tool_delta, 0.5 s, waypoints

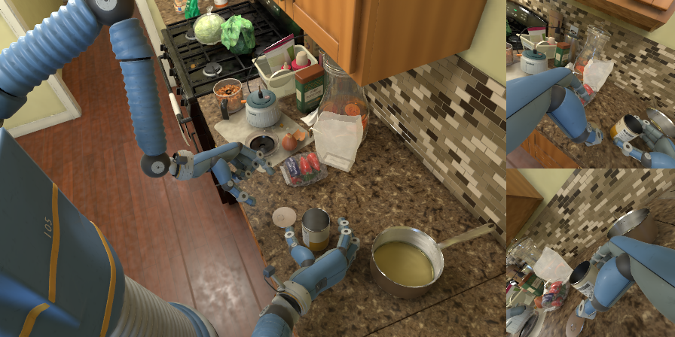R 65 931 545, -5 31 95, 100 0 6, 130, tips 26 -3 198, 37 152 200, 7 153 199, -22 153 194. L -95 846 669, 69 62 -37, -47 0 -88, 66, tips 26 -12 198, 27 -138 200, 11 -70 120, -18 -64 106. Camera 1914, -10 75 65, 99 13 0

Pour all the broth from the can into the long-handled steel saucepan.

R552499458499499500501t500500500i500500500m500501500r500500500 L500500500t500500500i500500500m500500500r500499500
